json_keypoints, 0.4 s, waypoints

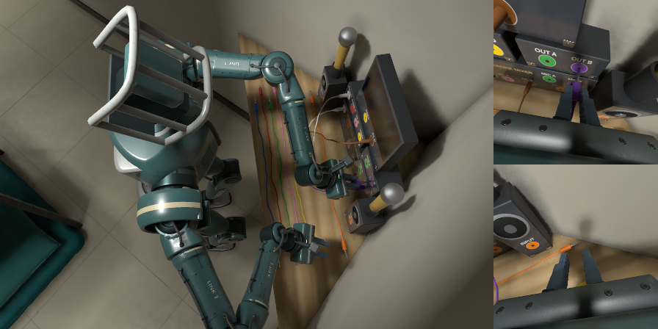R 439 -313 914, 74 -19 -64, -25 -97 1, 23. L 558 -126 959, 76 0 -65, 1 -100 0, 13. Base. Camera 247 -410 1981, -1 35 -94, 99 -10 -5
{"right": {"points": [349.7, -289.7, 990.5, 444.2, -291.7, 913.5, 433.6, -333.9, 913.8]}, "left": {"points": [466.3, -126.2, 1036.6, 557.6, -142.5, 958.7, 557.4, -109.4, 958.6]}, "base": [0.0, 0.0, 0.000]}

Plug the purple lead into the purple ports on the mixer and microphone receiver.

{"right": {"points": [349.7, -289.8, 990.3, 444.2, -291.9, 913.3, 433.6, -334.0, 913.6]}, "left": {"points": [476.1, -126.1, 1036.4, 567.4, -136.2, 958.5, 567.3, -115.7, 958.4]}, "base": [0.3, 0.0, 0.000]}
